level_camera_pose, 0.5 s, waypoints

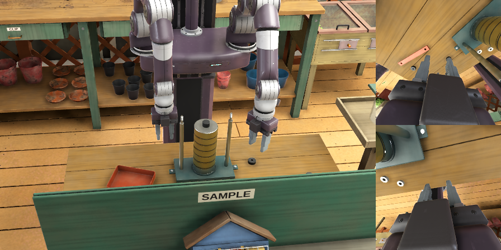R -70 1084 1316, 1 100 0, -99 0 -12, 40. L 260 979 1149, -1 100 0, -67 0 74, 42. Base. Camera 1168, 1 62 79, 100 -2 0
R483771579501600500401500488040 L565745537499600500433500574042 B500500500

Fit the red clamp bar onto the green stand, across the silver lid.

L594767533500600499488501599042
